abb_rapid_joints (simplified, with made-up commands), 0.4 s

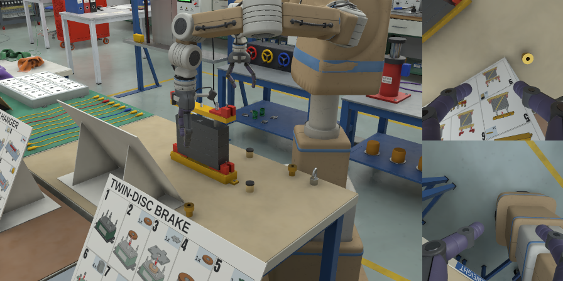R joints 106 55 -125 123 -67 -4 -25, 303 -348 946, 0 0 -100, -100 0 0, 64, tips 0 -19 146, 0 62 147. L joints 106 40 -117 78 -72 15 55, 462 367 1006, 4 -4 -100, -28 96 -5, 51, tips 0 34 146, 0 -34 147. Torso joints 585. Base. Camera 324 1530 1510, 5 -91 -40, -100 -5 -1
T_ROB_R: MoveAbsJ [106.0,54.7,-124.9,123.1,-66.7,-4.1,-25.1], v10, fine, tool0;
T_ROB_R: g_MoveTo 64.3;
T_ROB_R: Set_thumb [0.0,-18.8,146.4];
T_ROB_R: Set_index [0.0,62.1,146.9];
T_ROB_L: MoveAbsJ [106.0,40.1,-117.0,78.1,-72.3,15.2,54.5], v10, fine, tool0;
T_ROB_L: g_MoveTo 50.9;
T_ROB_L: Set_thumb [0.0,34.0,146.5];
T_ROB_L: Set_index [0.0,-33.5,146.8];
Set_torso [585.0];
Set_base [0.0,0.0,0.0];

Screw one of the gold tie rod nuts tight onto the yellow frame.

T_ROB_R: MoveAbsJ [106.1,54.7,-124.9,123.1,-66.7,-4.0,-25.1], v10, fine, tool0;
T_ROB_R: Set_thumb [0.0,-19.0,145.6];
T_ROB_R: Set_index [0.0,62.0,146.9];
T_ROB_L: MoveAbsJ [100.2,43.3,-112.7,73.1,-74.4,11.8,81.2], v150, fine, tool0;
T_ROB_L: g_MoveTo 50.8;
T_ROB_L: Set_index [0.0,-34.2,146.4];
Set_base [-0.1,0.1,0.0];
